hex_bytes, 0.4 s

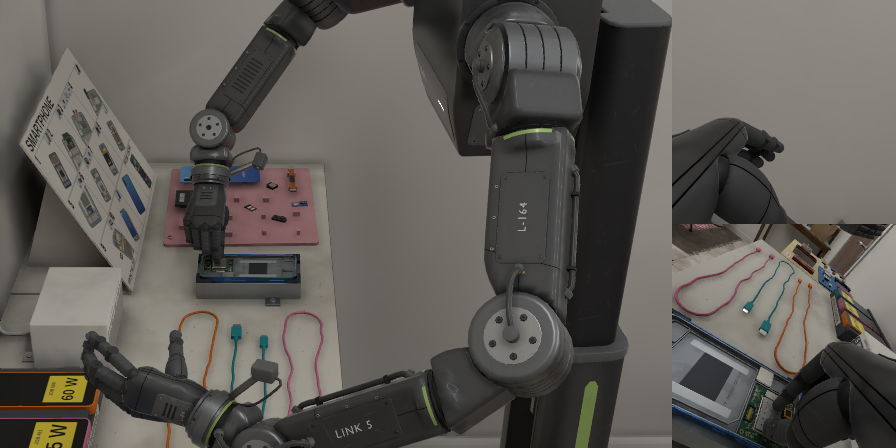R -163 922 1572, 8 99 -6, -12 -5 -99, 2, tips 13 29 104, 13 49 106, 5 37 63, -8 34 55, -18 33 50. L -203 722 1039, -43 -17 89, 86 23 46, 81, tips 13 10 103, 18 -89 104, 3 -89 105, -11 -90 102, -24 -88 86. Base. Camera 971, 1 48 88, 100 -3 0

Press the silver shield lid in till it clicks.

7FD80383B800800800FC58008008007FF8007ED8008008008008008008008008008038037FF800800800000800800800800800800800800800800800800800800800800800800
